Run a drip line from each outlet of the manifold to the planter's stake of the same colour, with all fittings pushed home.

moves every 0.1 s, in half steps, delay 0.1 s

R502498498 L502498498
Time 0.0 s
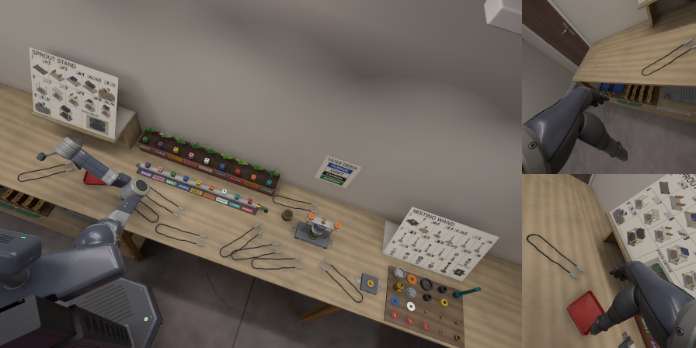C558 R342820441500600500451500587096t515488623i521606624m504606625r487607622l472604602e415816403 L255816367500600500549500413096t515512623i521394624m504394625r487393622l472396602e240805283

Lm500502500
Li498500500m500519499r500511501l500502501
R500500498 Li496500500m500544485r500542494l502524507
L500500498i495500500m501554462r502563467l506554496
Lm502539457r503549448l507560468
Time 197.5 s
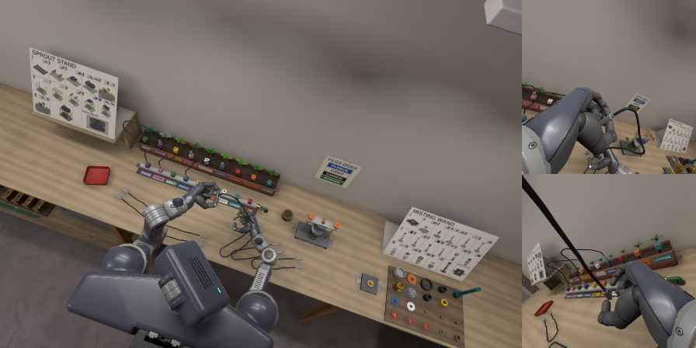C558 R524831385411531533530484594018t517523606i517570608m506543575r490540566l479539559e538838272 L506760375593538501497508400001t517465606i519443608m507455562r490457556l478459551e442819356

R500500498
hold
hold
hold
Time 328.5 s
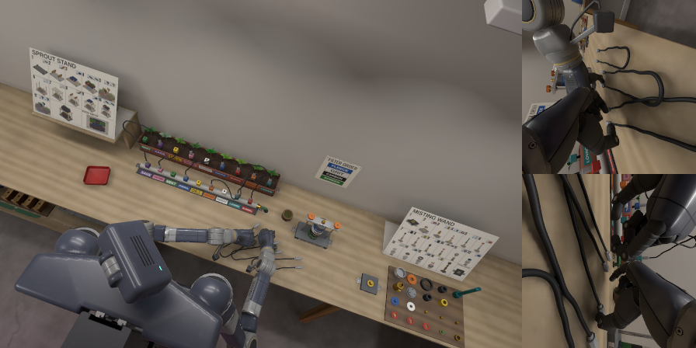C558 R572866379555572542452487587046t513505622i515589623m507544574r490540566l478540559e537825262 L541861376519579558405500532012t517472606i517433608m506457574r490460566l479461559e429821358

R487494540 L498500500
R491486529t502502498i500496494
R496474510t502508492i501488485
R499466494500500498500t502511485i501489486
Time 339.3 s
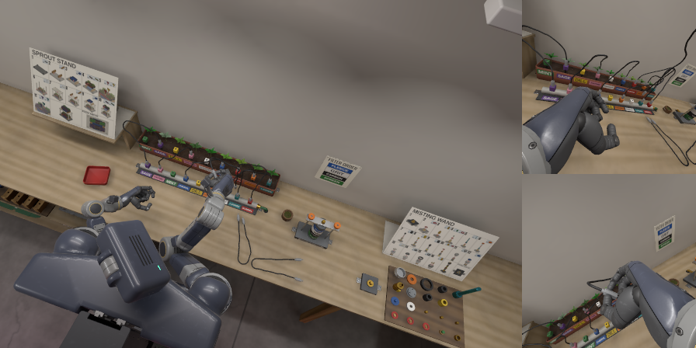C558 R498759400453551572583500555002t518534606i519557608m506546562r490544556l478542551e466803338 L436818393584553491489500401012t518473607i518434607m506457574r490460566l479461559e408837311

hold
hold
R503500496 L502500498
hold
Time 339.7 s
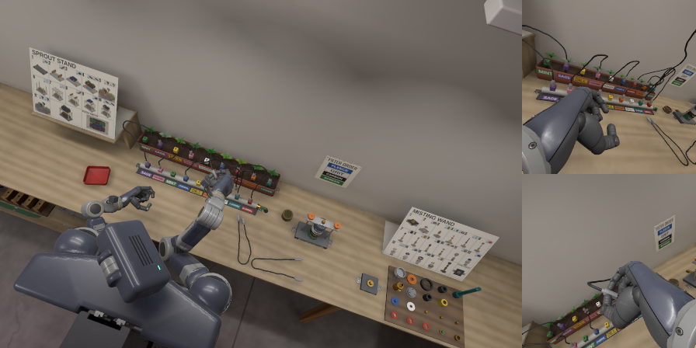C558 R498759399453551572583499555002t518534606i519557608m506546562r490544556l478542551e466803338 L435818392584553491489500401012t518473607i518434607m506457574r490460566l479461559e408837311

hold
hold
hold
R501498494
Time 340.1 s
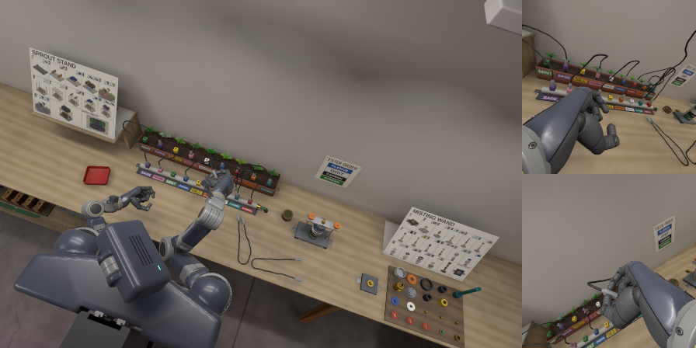C558 R498759399453552572583499555002t518534606i519557608m506546562r490544556l478542551e467803338 L436818392584553491489500401012t518473607i518434607m506457574r490460566l479461559e408837311

R499498484t500511494i502488492
R493494470
R488492455500504498500
R482490440501508496500t503513493e468498476
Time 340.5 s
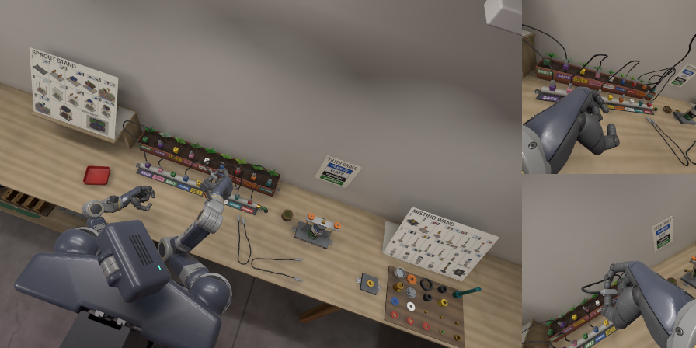C558 R497759395453552572584499555002t516534607i527556608m506546562r490544556l478542551e466803338 L436819392584553491489500401012t518473607i518434607m506457574r490460566l479461559e408837311

R475492437503514494500t505514492i494489493e449500452
R470494442503516492500t506517490i495487491e446508436
R465500455505518495500t507519488i497484489e467526433
R461502469507518497500t506521486i501481486e492540440
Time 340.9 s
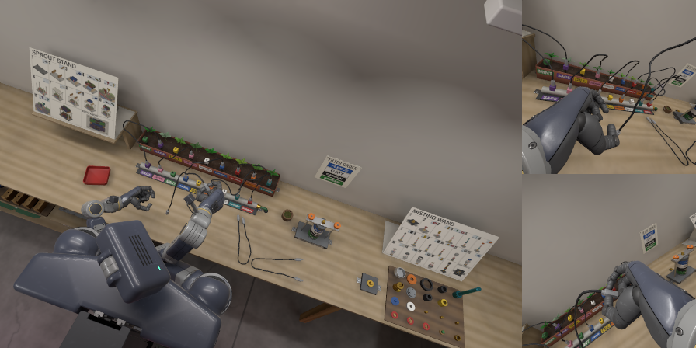C558 R490757382465551578590494544002t517535606i519557608m506546563r490544556l478542551e455805325 L435818392584553491489500401012t518473607i518434607m506457574r490460566l479461559e408837311

R456502486510514500500t505523484i504478483
R452502498511508504500t504520488i504482487r500500499
R451500502515500509500t503515491i503485490m500500498r500500498l500500499
R451496502518494513500t502512494i502489493m500500499r500500499
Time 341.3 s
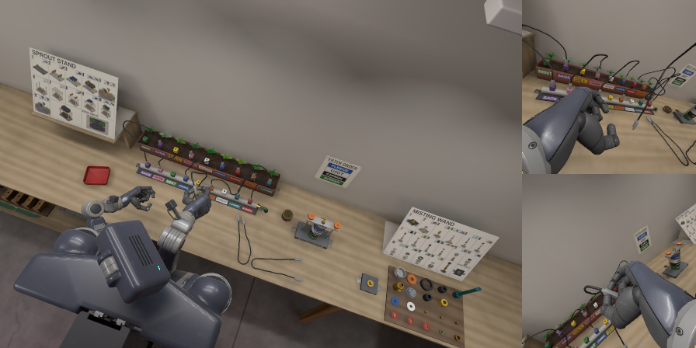C558 R480758381469543585593493537002t519535606i518557608m506546562r490544555l478542550e458814315 L436819392584553491489500401012t518473607i518434607m506457574r490460566l479461559e408837311

R454492498519486518500
R457490492519482518500m500500501l500500501
R464490487521480518500
R470490487520478516500
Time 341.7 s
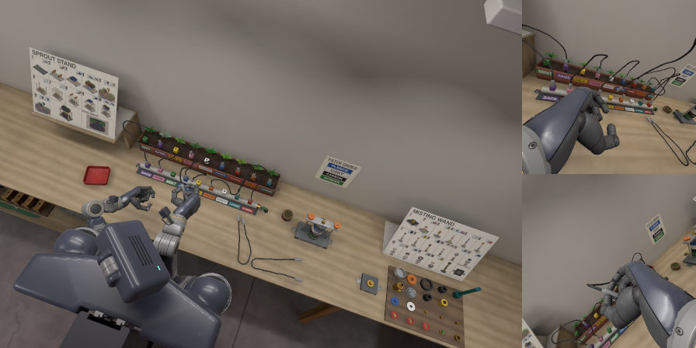C558 R471755381457528586589498546002t518534606i518557608m506546562r490544555l478542550e460818311 L436818392584553491489500401012t518473607i518434607m506457574r490460566l479461559e408837311

R480494486514482513500
R490496488509490508500
R497498493506496503500
hold
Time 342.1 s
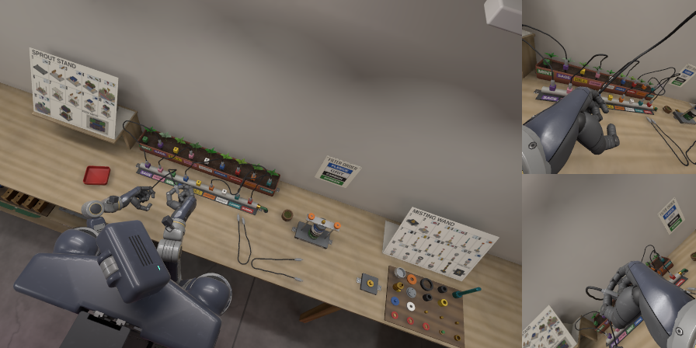C558 R466754379446516583584500555002t518534606i518557608m506546562r490544555l478542551e465823307 L436818392584553491489500401012t518473607i518434607m506457574r490460566l479461559e408837311

hold
hold
hold
hold
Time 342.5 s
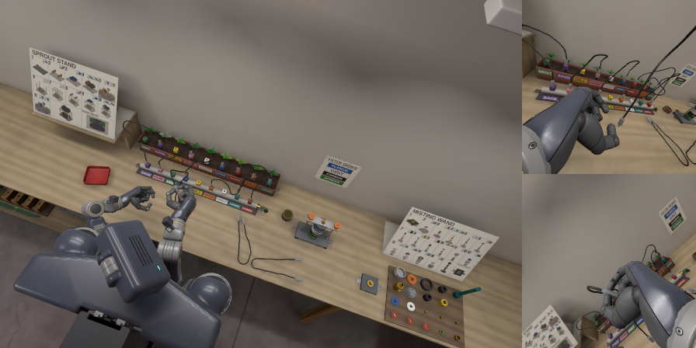C558 R466754379446516583584499555002t518534606i518557608m506546562r490544555l478542551e466824307 L436818392584553491489500401012t518473607i518434607m506457574r490460566l479461559e408837311

hold
hold
hold
hold
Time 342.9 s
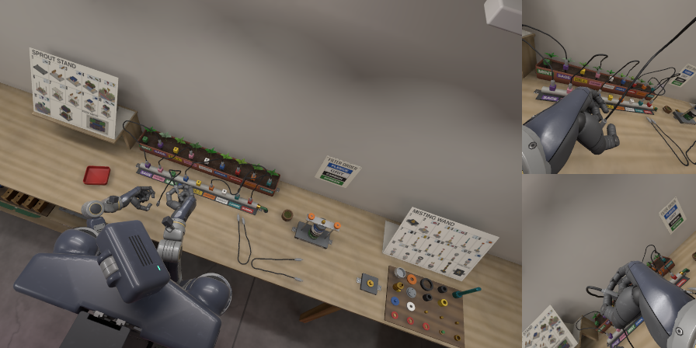C558 R466754379446516583584499555002t518534606i518557608m506546562r490544555l478542551e466824307 L436818392584553491489500401012t518473607i518434607m506457574r490460566l479461559e408837311

hold
hold
hold
hold
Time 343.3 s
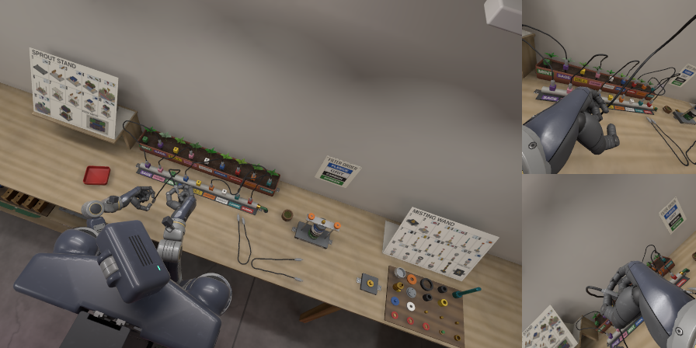C558 R466754379446516583584499555002t518534606i518557608m506546562r490544555l478542551e466824307 L436818392584553491489500401012t518473607i518434607m506457574r490460566l479461559e408837311

hold
hold
hold
hold
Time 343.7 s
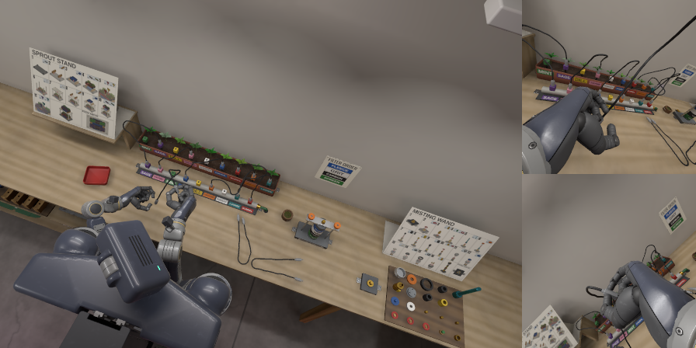C558 R466754379446516583584499555002t518534606i518557608m506546562r490544555l478542551e466824307 L436818392584553491489500401012t518473607i518434607m506457574r490460566l479461559e408837311

hold
hold
hold
hold
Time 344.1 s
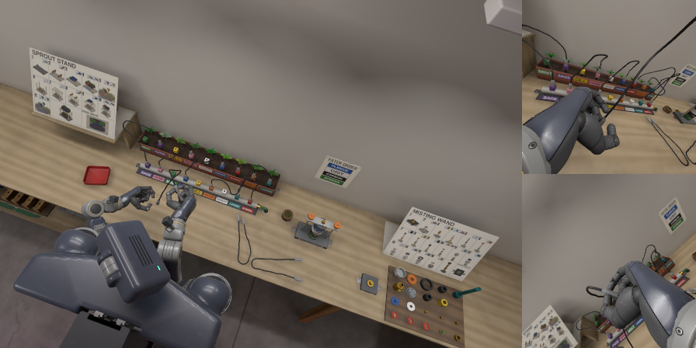C558 R466754379446516583584499555002t518534606i518557608m506546562r490544555l478542551e466824307 L436818392584553491489500401012t518473607i518434607m506457574r490460566l479461559e408837311

hold
hold
hold
hold
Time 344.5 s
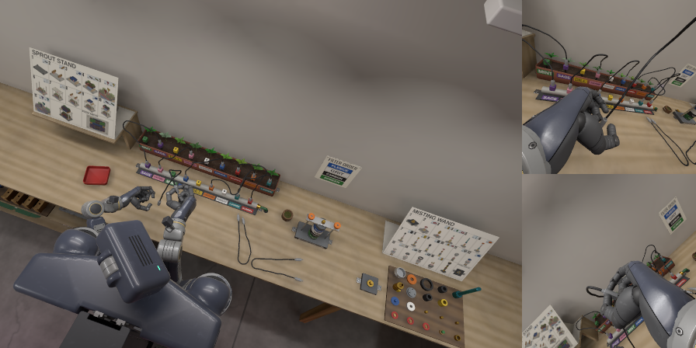C558 R466754379446516583584499555002t518534606i518557608m506546562r490544555l478542551e466824307 L436818392584553491489500401012t518473607i518434607m506457574r490460566l479461559e408837311

hold
hold
hold
hold
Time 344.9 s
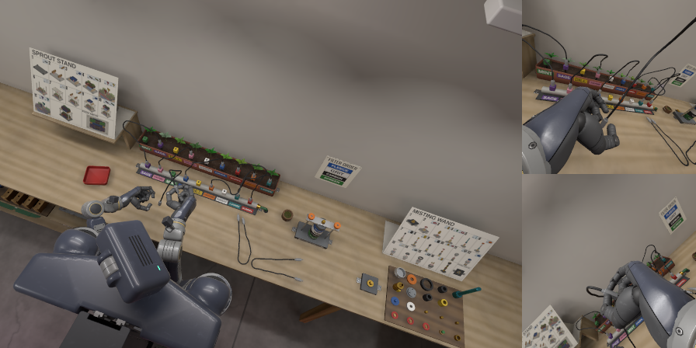C558 R466754379446516583584499555002t518534606i518557608m506546562r490544555l478542551e466824307 L436818392584553491489500401012t518473607i518434607m506457574r490460566l479461559e408837311

hold
hold
hold
hold
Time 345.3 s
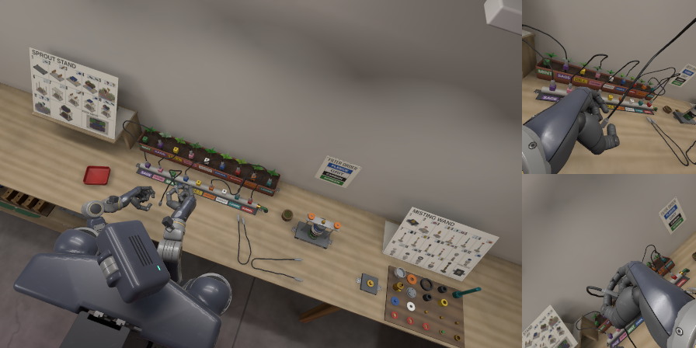C558 R466754379446516583584499555002t518534606i518557608m506546562r490544555l478542551e466824307 L436818392584553491489500401012t518473607i518434607m506457574r490460566l479461559e408837311

hold
hold
hold
hold
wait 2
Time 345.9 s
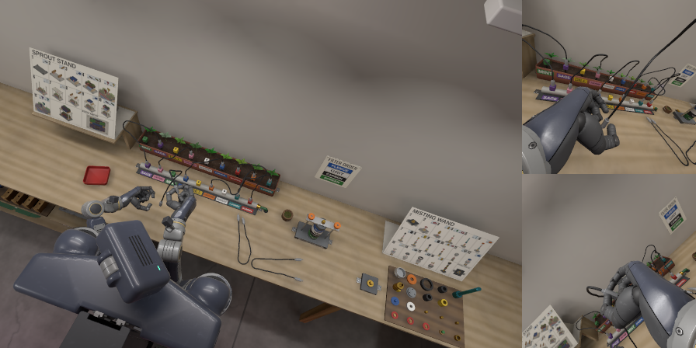C558 R466754379446516583584499555002t518534606i518557608m506546562r490544555l478542551e466824307 L436818392584553491489500401012t518473607i518434607m506457574r490460566l479461559e408837311

hold
hold
Rt501512494i503488492r500500501
L502502498t499504499i499496500
L506510501495504503500
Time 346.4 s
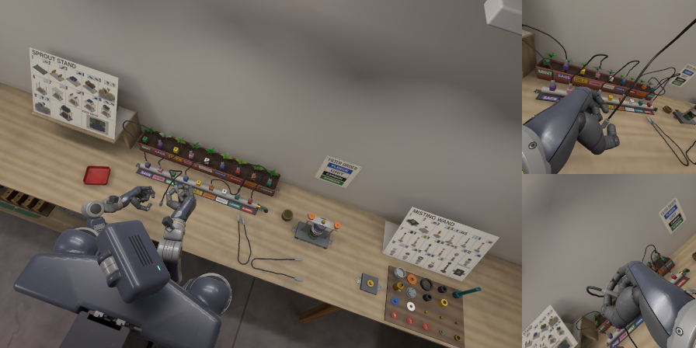C558 R466754379446516583584499555002t518534606i518557608m506546562r490543556l478542551e466824307 L436819392584553491489500401012t517473607i517433607m506457574r490460566l479461559e408837311

L511520506490508508500
L516530513487510516500t500501500
L515540517484514520500
L515546519482516519500
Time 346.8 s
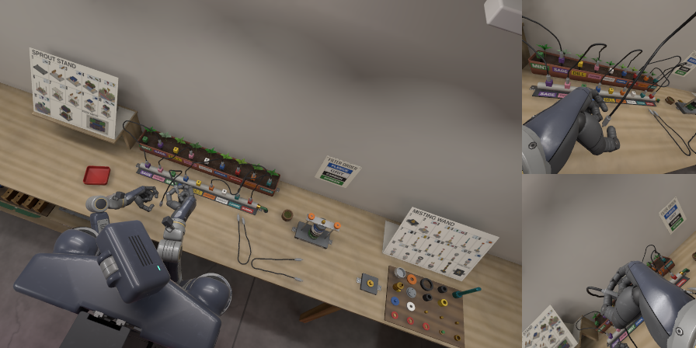C558 R466754379446516583584499555002t518534606i518557608m506546562r490544556l478542551e466824307 L438826395577560479482489402018t517476606i517430608m506457574r490460566l479461559e404837318

L513544517484516520500
L512534510489512514500
L511520504494506509500
L508508499
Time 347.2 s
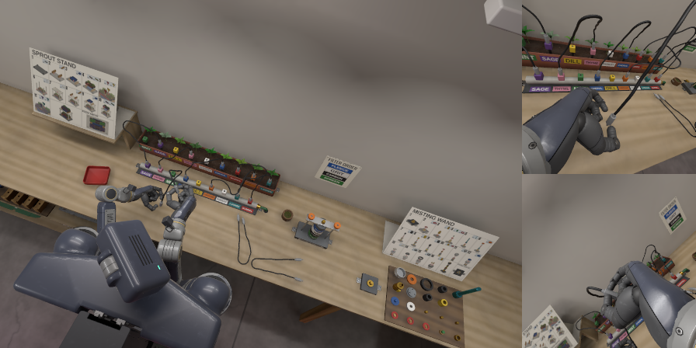C558 R466754379446516583584499555002t518534606i518557608m506546562r490544556l478542551e466824307 L440833397569565467475478406018t517476606i517430608m506457574r490460566l479461559e401837324

hold
L501498496500500500500
hold
hold
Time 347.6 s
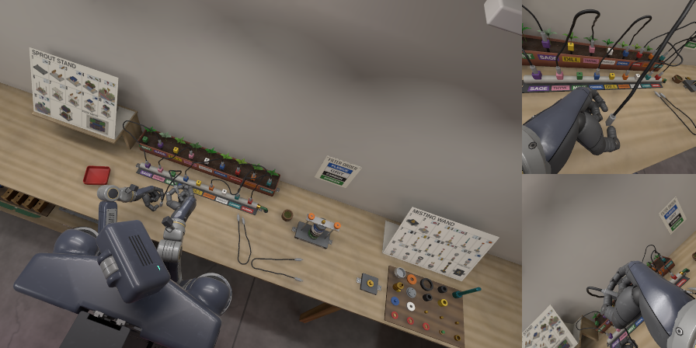C558 R466754379446516583584499555002t518534606i518557608m506546562r490544556l478542551e466824307 L441834397568565466475477406018t517476606i517430608m506457574r490460566l479461559e400837325

hold
hold
hold
hold
